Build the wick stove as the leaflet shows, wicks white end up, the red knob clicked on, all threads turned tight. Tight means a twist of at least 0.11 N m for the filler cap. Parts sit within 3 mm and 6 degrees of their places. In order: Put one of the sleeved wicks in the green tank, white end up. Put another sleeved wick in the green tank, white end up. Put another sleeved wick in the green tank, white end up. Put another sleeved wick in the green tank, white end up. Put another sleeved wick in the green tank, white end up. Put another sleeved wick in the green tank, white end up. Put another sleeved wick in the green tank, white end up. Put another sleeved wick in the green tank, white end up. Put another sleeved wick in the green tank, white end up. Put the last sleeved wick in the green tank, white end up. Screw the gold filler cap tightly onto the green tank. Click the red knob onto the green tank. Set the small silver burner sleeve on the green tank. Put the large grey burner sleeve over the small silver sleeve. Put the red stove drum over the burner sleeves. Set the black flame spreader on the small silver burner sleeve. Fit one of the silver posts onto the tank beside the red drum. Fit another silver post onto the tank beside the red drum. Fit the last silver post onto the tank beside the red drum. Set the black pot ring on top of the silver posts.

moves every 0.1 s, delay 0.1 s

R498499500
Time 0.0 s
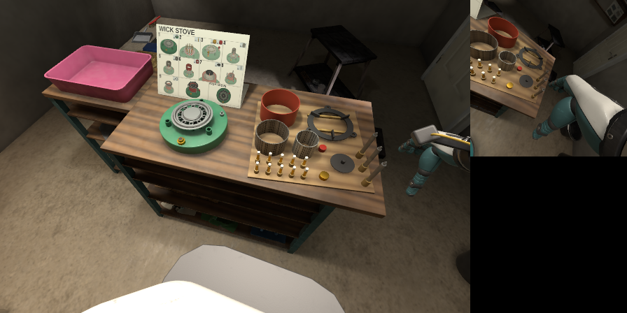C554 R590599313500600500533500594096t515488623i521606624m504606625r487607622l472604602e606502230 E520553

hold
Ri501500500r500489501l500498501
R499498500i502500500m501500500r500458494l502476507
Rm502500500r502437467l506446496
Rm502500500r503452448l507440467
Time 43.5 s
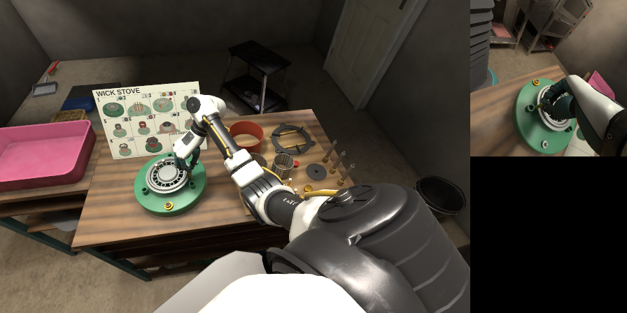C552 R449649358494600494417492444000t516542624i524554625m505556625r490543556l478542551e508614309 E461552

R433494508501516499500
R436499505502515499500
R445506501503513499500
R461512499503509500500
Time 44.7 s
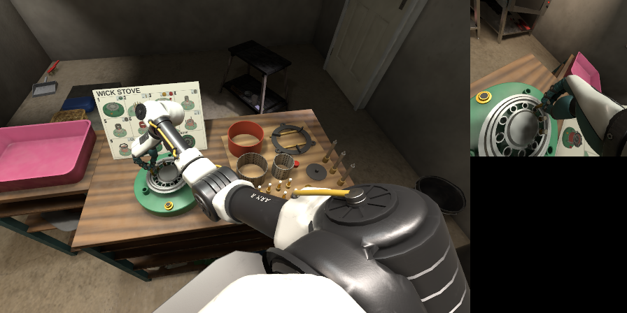C552 R420653361495600498406495466000t516542624i524554625m505556625r490543556l478542551e486605306 E461552

hold
hold
hold
R501498498
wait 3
R501500498501500501500
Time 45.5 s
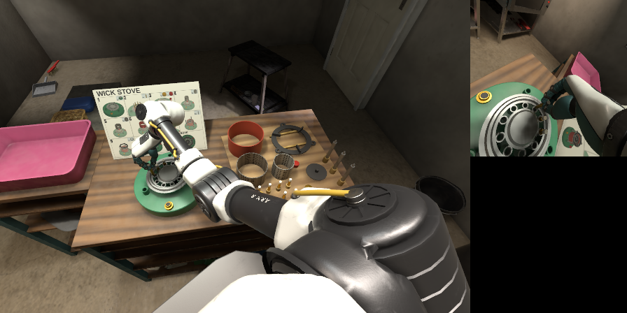C552 R420652361495600499406495466000t516542624i524554625m505556625r490543556l478542551e486605306 E461552

R503501498504500503500
R504503498505500503500
R503503498
R501504498
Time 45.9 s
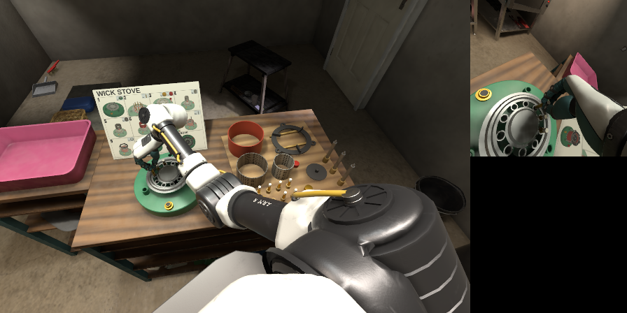C552 R421654361492600503406493466000t516542624i524554625m505556625r490543556l478542551e488608304 E461552

R499504499
R499505499
R499504499
R500504498
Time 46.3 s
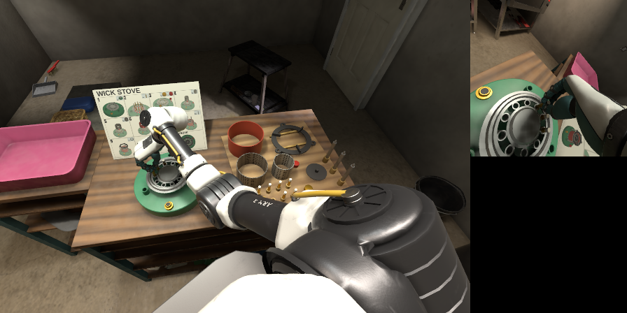C552 R421656361492600503406493466000t516542624i524554625m505556625r490543556l478542551e488608304 E461552

R501504498
R501505498
R500505499
R499504499
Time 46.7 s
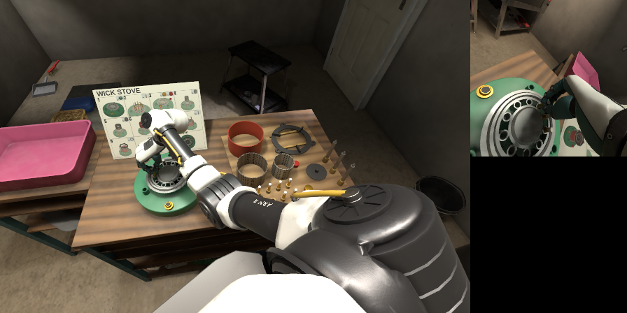C552 R421659361492600503406493466000t516542624i524554625m505556625r490543556l478542551e488608304 E461552

R499504499
R500504499
R500505498
R500504499
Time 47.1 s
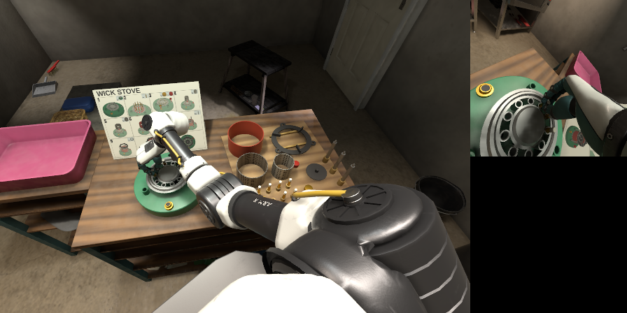C552 R421661361492600503406493466000t516542624i524554625m505556625r490543556l478542551e488608304 E461552

R500504498
R500504499
R500504499
R500503499
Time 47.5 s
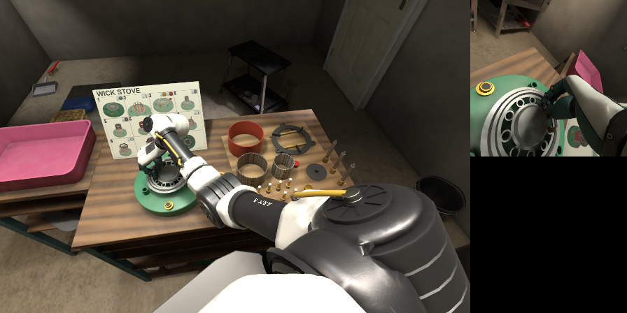C552 R421663361492600503406493466000t516542624i524554625m505556625r490543556l478542551e488608304 E461552

hold
hold
Ri498495498
Rt500505497i499498498m500497498r500500502l500499501
Rt500496499i500504499m501502499r500499503l500499503
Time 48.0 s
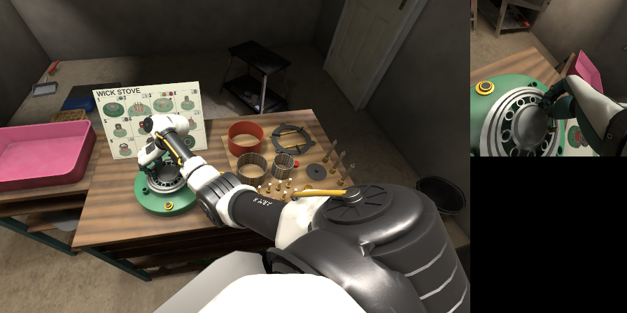C552 R421663361492600503406493466000t516542624i524554625m505556625r490543556l478542551e488608305 E461552

Rt499489500i500508500m501506500r500498508l501497506
Rt499488501i500509501m501506500r500499505l501498507
Rt499489502i500507501m500505501
Rt499489502i500502500m500502500r500500502
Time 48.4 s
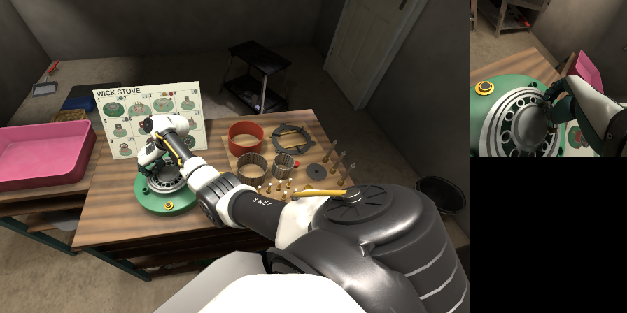C552 R420664361492600503406493466010t515537623i524563625m506562625r490541563l479539558e488608304 E461552

Rt499489502
R502498499t500488502r500500502
R502491499t500487503r500500502
R504484499t500484502i500502500m500502500
R508479499500498500500t500493501
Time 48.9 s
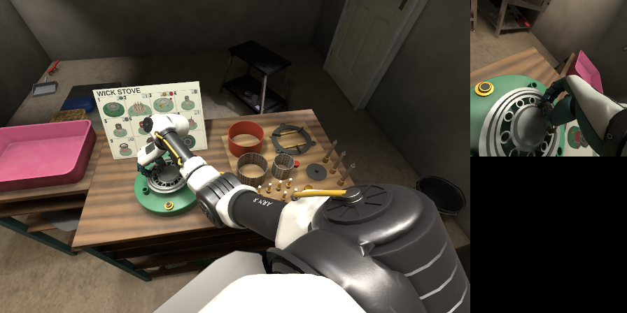C552 R421663361492600503406493466020t515528624i524563625m506563625r490541565l479539559e488608304 E461552

R517479498500496500500t500503499
R534485497499493500500t500506499
R550492496498490500500t500506499
R562498496498487500500t500503500
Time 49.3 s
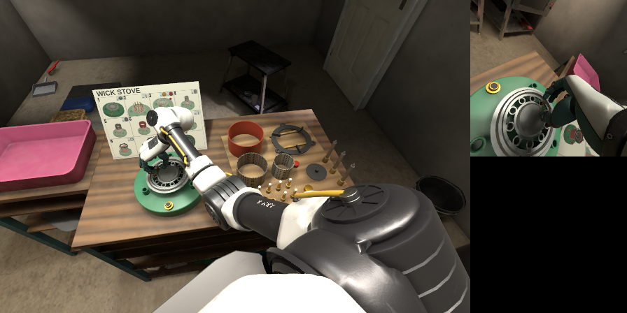C552 R430656361492600502408493460024t515526624i524565625m506565625r490541566l479539559e497613304 E461552

R566501495499486500500
R566503494499486499500
R565505492500485499500
R564506491500485499500
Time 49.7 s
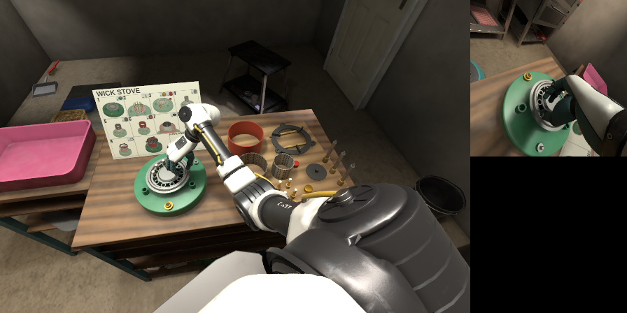C552 R451656359491600500416493447022t515528624i524565625m506565625r490541566l479539559e511617306 E461552

R565507490500486499500
R566507490500487499500
R566507490500487499500
R565507490499487499500
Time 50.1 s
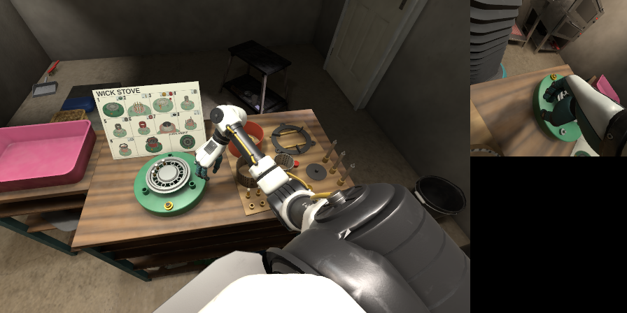C552 R476659356493600499427494432022t515528624i524565625m506565625r490541566l479539559e532618306 E461552

R564507489499488499500
R564507489499489499500
R564506489499489499500
R564505490499490499500
